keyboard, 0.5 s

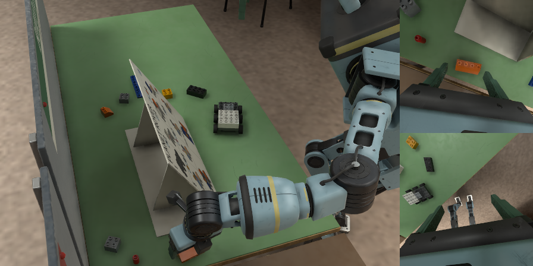R 152 716 1373, 0 100 0, 20 0 98, 110. L -17 933 596, -15 96 24, 87 1 49, 83. Base. Camera 981, 0 69 73, 100 -1 0

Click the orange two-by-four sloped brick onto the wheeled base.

L> d1 f15 w8 q1
